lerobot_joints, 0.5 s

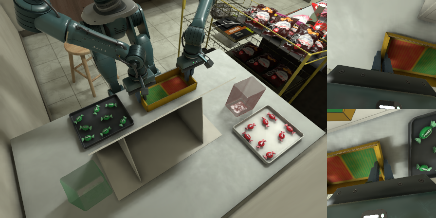R joints 83 29 -111 80 88 -64 56, 508 -156 27, 1 1 -100, -6 -100 -1, 14. L joints 70 17 -90 68 -106 78 50, 521 77 23, -1 1 -100, -6 -100 -1, 6. Torso joints 429. Base. Camera 971 -383 652, -48 35 -81, 58 82 1
{"right_j1.pos": 82.7, "right_j2.pos": 28.9, "right_j3.pos": -110.8, "right_j4.pos": 79.9, "right_j5.pos": 87.9, "right_j6.pos": -64.2, "right_j7.pos": 55.8, "right_grip.pos": 12, "left_j1.pos": 69.9, "left_j2.pos": 16.6, "left_j3.pos": -90.0, "left_j4.pos": 68.4, "left_j5.pos": -105.9, "left_j6.pos": 78.3, "left_j7.pos": 50.2, "left_grip.pos": 5, "t1.pos": 429.0, "forward.pos": 0.0, "left.pos": 0.0, "turn_left.pos": 0.0}

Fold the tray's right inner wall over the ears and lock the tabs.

{"right_j1.pos": 80.1, "right_j2.pos": 28.7, "right_j3.pos": -110.9, "right_j4.pos": 74.7, "right_j5.pos": 87.9, "right_j6.pos": -63.1, "right_j7.pos": 51.8, "right_grip.pos": 8, "left_j1.pos": 68.5, "left_j2.pos": 11.2, "left_j3.pos": -90.3, "left_j4.pos": 59.9, "left_j5.pos": -106.1, "left_j6.pos": 76.1, "left_j7.pos": 47.4, "left_grip.pos": 5, "t1.pos": 428.0, "forward.pos": 0.0, "left.pos": 0.0, "turn_left.pos": 0.0}
